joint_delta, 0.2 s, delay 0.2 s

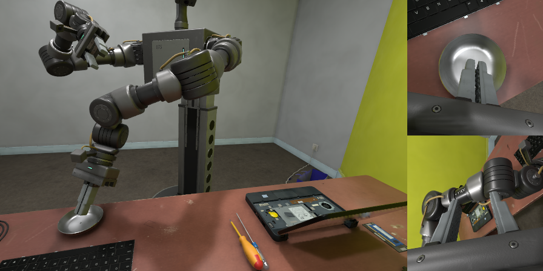R joints 76 20 -49 121 -70 -19 -11, 500 53 416, 33 82 -47, 30 -56 -77, 40. L joints 77 16 -107 80 -55 -39 -24, 649 148 41, 54 7 -84, 13 -99 0, 3. Torso joints 689. Camera 835 606 389, -82 -48 -32, -52 85 5

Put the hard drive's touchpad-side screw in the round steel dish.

L497500498497505500497497
